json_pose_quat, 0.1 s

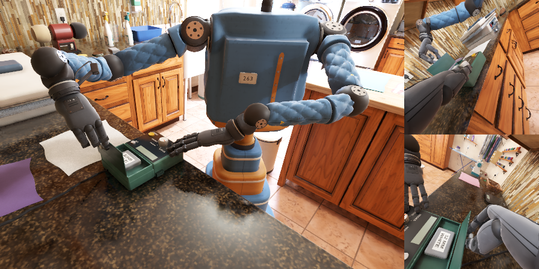R 478 -490 128, -9 15 -98, 83 55 1, 0, tips 16 33 123, 24 55 125, 6 45 64, -14 43 57. L 392 -226 16, 0 -22 -98, 3 98 -22, 28, tips 58 -103 74, 33 -142 97, 6 -154 100, -22 -144 97. Camera 978 -267 479, -84 5 -53, 4 100 4
{"right": {"position": [0.478, -0.490, 0.128], "rotation": [0.077, -0.471, -0.877, -0.045], "gripper": 0.000, "thumb": [0.016, 0.033, 0.123], "index": [0.024, 0.055, 0.125], "middle": [0.006, 0.045, 0.064], "ring": [-0.014, 0.043, 0.057]}, "left": {"position": [0.392, -0.226, 0.016], "rotation": [0.001, 0.014, 0.994, -0.109], "gripper": 0.028, "thumb": [0.058, -0.103, 0.074], "index": [0.033, -0.142, 0.097], "middle": [0.006, -0.154, 0.100], "ring": [-0.022, -0.144, 0.097]}}

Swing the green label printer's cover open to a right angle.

{"right": {"position": [0.479, -0.490, 0.128], "rotation": [0.076, -0.471, -0.878, -0.044], "thumb": [0.017, 0.040, 0.121], "index": [0.024, 0.047, 0.122], "middle": [0.006, 0.044, 0.064], "ring": [-0.013, 0.042, 0.057]}, "left": {"position": [0.392, -0.223, 0.008], "rotation": [-0.002, 0.013, 0.996, -0.087], "gripper": 0.013, "index": [0.033, -0.141, 0.099], "middle": [0.006, -0.142, 0.112], "ring": [-0.021, -0.144, 0.097]}}
